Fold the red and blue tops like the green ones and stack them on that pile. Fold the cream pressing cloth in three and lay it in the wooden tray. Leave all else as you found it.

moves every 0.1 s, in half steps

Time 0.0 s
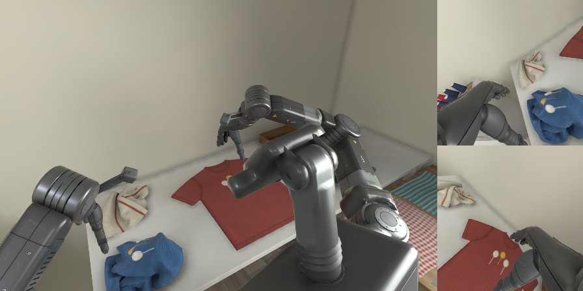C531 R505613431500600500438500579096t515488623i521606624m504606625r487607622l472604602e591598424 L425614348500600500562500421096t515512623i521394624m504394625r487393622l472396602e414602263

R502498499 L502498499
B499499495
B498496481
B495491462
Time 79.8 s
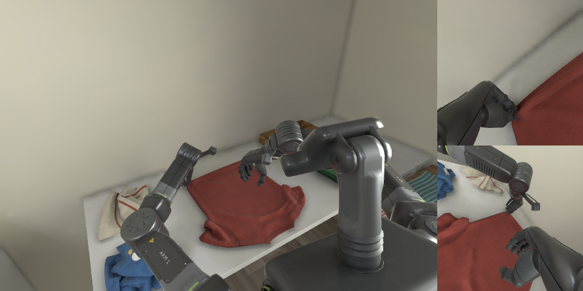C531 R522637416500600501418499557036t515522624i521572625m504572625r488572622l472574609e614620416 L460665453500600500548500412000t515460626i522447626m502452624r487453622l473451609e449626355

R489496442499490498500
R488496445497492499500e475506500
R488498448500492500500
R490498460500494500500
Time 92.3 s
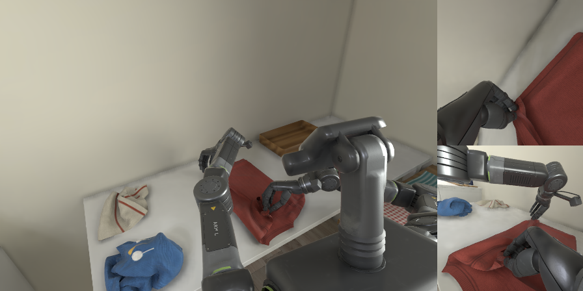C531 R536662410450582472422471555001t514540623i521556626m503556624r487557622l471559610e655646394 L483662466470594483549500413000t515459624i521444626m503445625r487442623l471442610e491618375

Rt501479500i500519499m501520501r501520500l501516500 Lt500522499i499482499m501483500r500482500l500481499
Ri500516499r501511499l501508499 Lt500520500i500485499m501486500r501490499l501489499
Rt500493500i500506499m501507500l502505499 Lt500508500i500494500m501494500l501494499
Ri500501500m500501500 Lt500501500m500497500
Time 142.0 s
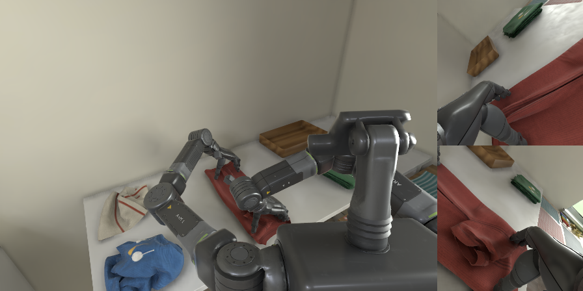C531 R532666397500600500582500557095t514492624i521601626m504602625r487602622l472601604e584598396 L501665465500600500413500451093t515508624i521401626m504399626r487398622l472398604e455629384

Rt501500500
hold
Ri500503498
Ri500504498
Ri500504497
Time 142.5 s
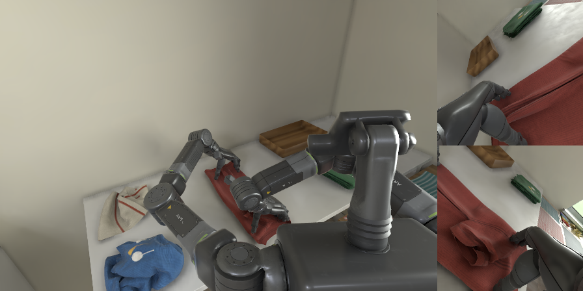C531 R532666397500600500582500557094t515492624i521600626m504602625r487602622l472601604e585598396 L501665465500600500413500451093t515508624i521401626m504399626r487397622l472398604e455629384

Ri500505497
Ri500505497m499500500
Ri500503499
Ri500499501
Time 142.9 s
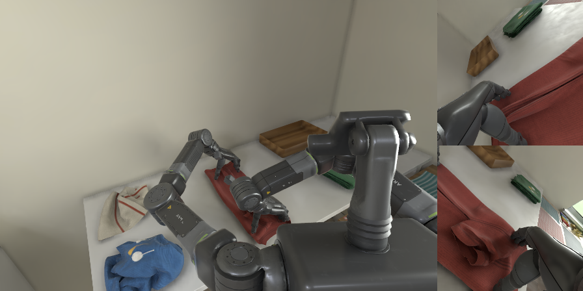C531 R532666397500600500582500557096t515492624i521605623m504602625r487602622l472601604e585598396 L501665465500600500413500451093t515508624i521401626m504398626r487398622l472398604e455629384

R502498499i500497502 L502496499
R502488499 L503488496
R504476500i500498501 L504476495
R504462500501502502500 L503462494
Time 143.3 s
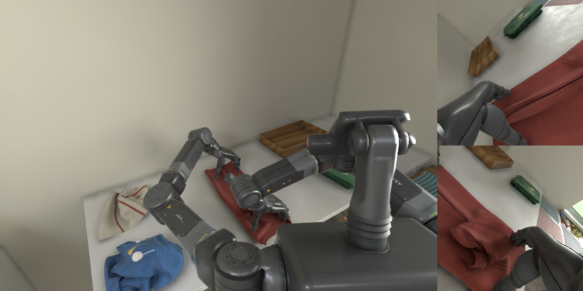C531 R532664397500600499582500557095t515492624i521602625m503602625r487602622l472601604e585597396 L501663465500600500413500451093t515508624i521401626m504398626r487398622l472398604e455629384

R506454499 L502454492499500498500
R504456500m501500500 L502454492
R504462500 L502462492
R504474500 L503476496
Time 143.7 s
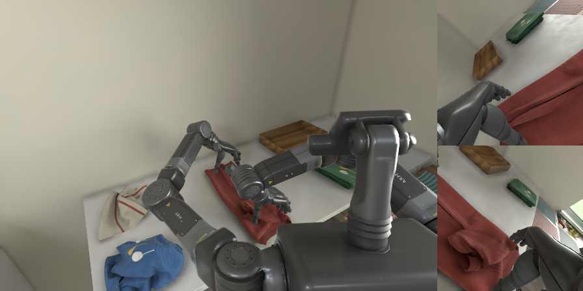C531 R533656398500600500583500556095t515492624i521602625m504602625r487602622l472601604e587593395 L502655464500600500413500451093t515508624i521401626m504398626r487397622l472398604e455626384

hold
hold
hold
R511492503500492500500t500505500i500495500m500495500r500496500l500497502 L506492485t500496500i500499499m500504500r500504500l500503502
R523484508500486500500t500511500i500489500m500490500r500491500l500492504 L512488475t500490500i500505499m500509500r500509500l500508504
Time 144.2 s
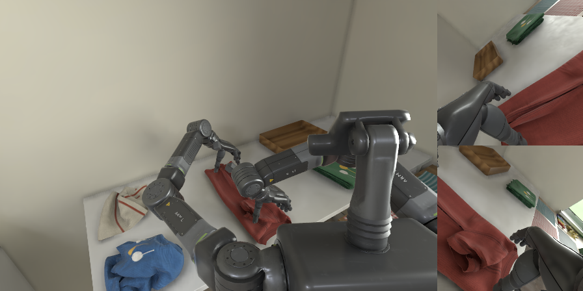C531 R533654398500600500582500557093t515493624i521600625m504601625r487601622l472601604e588592395 L502654464500600500413500451092t515507624i521401626m504399626r487398622l472399604e454625384

R530478513501480502500t500512500i500488500m500488500r500489500l500491504 L514486467t500488500i500506499m500511500r500511500l500509504
R533478514501478502500t500511500i500489500m500488500r500489500l500491503 L517486468t500489500i500505499m500511500r500511500l500509504
R534478516500476500500t500512500i500488500m500488500r500489500l501490502 L516486466t500489500i500507499m500512500r500511500l500510502
R536476517502476499500t500513500i500488500m500488500r500489500l500488501 L515486465t500488500i500510500m500512500r500512500l500512501
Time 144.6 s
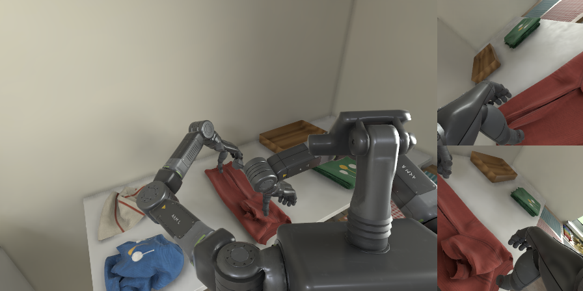C531 R539651401499600500573501569063t515508624i521585625m504585625r487587622l472588609e596588397 L504652458500600500413500451067t515493625i521409626m504413626r487412622l472411609e451625381

R539474517502474499500t500503500i500499500m500499500r500493500l500494500 L516488462t500489500i500510500m500511500r500512500l500511500
R543474520500470500500t500514498i500494499m500497499r500493500l500495500 L517490461t500497500i500511500m500506500r500505500l500504500e482494484
R545474521500466500500t500501500i500496500m500496500r500497500e566470496 L520492462t500498500i500504500m500504500r500504500l500502500
R549472523500466500500t500503500m500495500r500496500l500497500e573458488 L520492462t500498500i500505500
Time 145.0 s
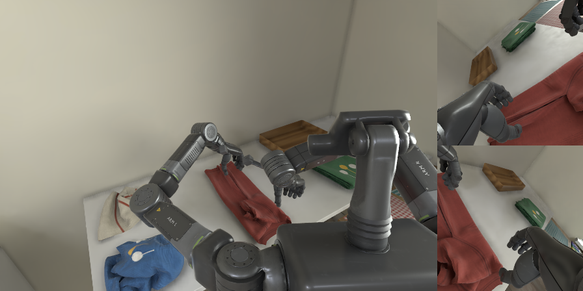C531 R547646405499600500558500582043t515520624i521577625m504579625r487578622l473580609e609584398 L507650451500600500413500451047t515485625i520422626m504424626r487422622l472421609e447625378

R549472523502464499500i500500501m500499500e576454481 L518492463t500497499m500502499
R549472523500462500500t501514498i500494499m500498500e583472485 L517494464t501486498i500508499m500504499
R549474523500460500500t500501500i500499500e586488487 L517496468t500497500i500502500m500501500
R549476523500460500500 L516498471t500502501m500499501
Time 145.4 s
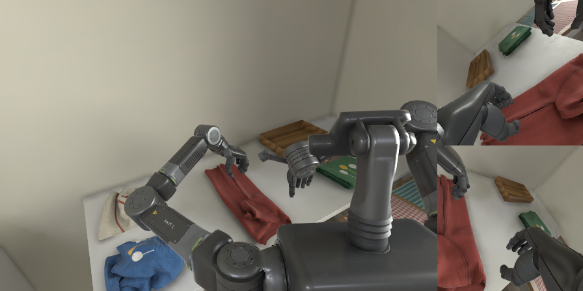C531 R556641410500600500535500594034t516525623i521573625m505576625r487576622l472578609e625578395 L511650444500600500413500451033t516476624i520427625m504427625r487424622l472422609e445625375

R547476524500460500500t499493501 L513502474t499506501m500498500
R546476523500462500500 L512506475
R543478520500462500500 L512514480
R540482519502464499500 L511520483
